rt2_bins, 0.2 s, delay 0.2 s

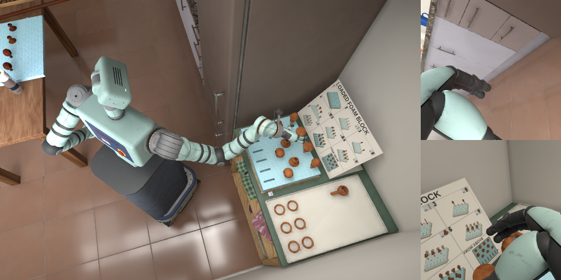R 455 -655 1097, 77 -24 -59, -30 -95 0, 67, tips 13 -1 104, 20 79 106, 5 79 105. L 83 384 692, 17 29 -94, -98 8 -16, 81, tips 13 10 103, 18 -89 104, 3 -90 105. Base. Camera -210 -657 2216, 33 26 -91, 56 -83 -3

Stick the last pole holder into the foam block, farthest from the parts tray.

0 135 123 110 139 140 133 41 128 128 128 128 128 128 128 128 128 128 128 128 128 128 128 0 128 128 128 128 128 128 128 128 128 128 128 128
